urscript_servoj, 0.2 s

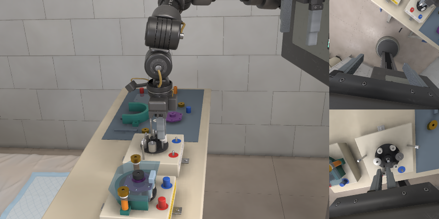R joints 97 0 -112 80 -69 11 9, 544 -32 101, 0 0 -100, -31 -95 0, 13. L joints 144 27 -83 144 -60 51 -135, 256 142 403, 0 0 -100, 0 -100 0, 110. Torso joints 826. Base. Camera 684 932 623, -14 -90 -42, -98 18 -4
servoj([1.6997, 0.0084, -1.9617, 1.4050, -1.2091, 0.1846, 0.1486]) # right
rq_move(226) # right
servoj([2.5074, 0.4721, -1.4428, 2.5067, -1.0394, 0.8931, -2.3600]) # left
rq_move(0) # left
set_torso([0.826])
set_base([0.000, 0.000, 0.0000])

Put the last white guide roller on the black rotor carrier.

servoj([1.6975, 0.0071, -1.9629, 1.4013, -1.2078, 0.1842, 0.1467]) # right
rq_move(254) # right
set_base([0.000, 0.000, -0.0002])
